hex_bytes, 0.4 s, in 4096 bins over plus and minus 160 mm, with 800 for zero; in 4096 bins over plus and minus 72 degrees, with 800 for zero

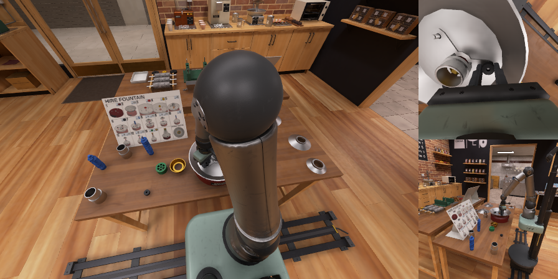R -15 611 350, 0 100 -1, -67 -1 -74, 26. Base. Camera 709, 0 77 64, 100 0 0

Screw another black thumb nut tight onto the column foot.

8098098008008008009FC800800800
